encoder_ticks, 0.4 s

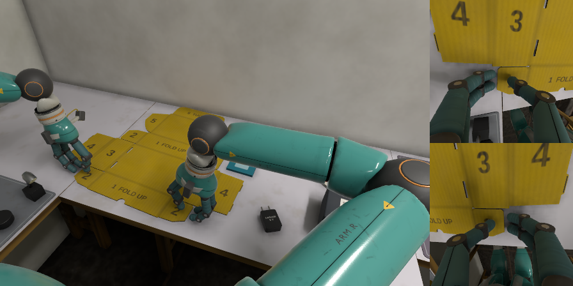R joints 116 76 -76 127 -83 73 1, 437 -127 19, 5 20 -98, -23 -95 -21, 19, tips 0 -19 145, 12 17 146, -12 17 146. L joints 123 78 -89 105 -70 73 -52, 515 193 19, -3 -20 -98, -22 -96 20, 20, tips 0 19 146, 12 -17 146, -12 -18 146. Torso joints 318. Base. Camera 45 -250 537, 77 13 -62, 18 -98 2
3366,2912,1188,3488,1106,2884,2054,19,0,-19,145,12,17,146,-12,17,146,3450,2932,1037,3242,1250,2883,1459,20,0,19,146,12,-17,146,-12,-18,146,318,0,0,2048

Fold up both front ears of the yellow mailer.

3377,2878,1193,3469,1108,2891,2072,22,0,-19,145,12,20,148,-12,20,148,3455,2917,1043,3250,1253,2883,1483,21,0,19,146,12,-19,147,-12,-19,147,317,0,0,2048
